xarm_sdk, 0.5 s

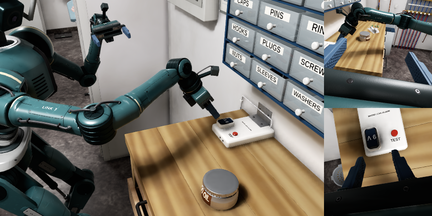R 688 -192 1016, 56 7 -82, 14 -99 2, 50. L 388 111 1193, 24 -97 -9, -97 -22 -12, 110. Camera 392 -993 1545, 13 84 -52, 98 -17 -3
right.set_servo_cartesian([687.9, -191.5, 1015.8, 178.8, -34.4, 8.9])
right.set_gripper_position(386)
left.set_servo_cartesian([387.8, 111.4, 1193.4, -125.4, -81.6, -131.2])
left.set_gripper_position(850)

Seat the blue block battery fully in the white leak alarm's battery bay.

right.set_servo_cartesian([650.2, -215.4, 1049.9, 179.2, -34.0, 8.7])
right.set_gripper_position(680)
left.set_servo_cartesian([387.5, 111.3, 1193.0, -125.4, -81.5, -131.2])
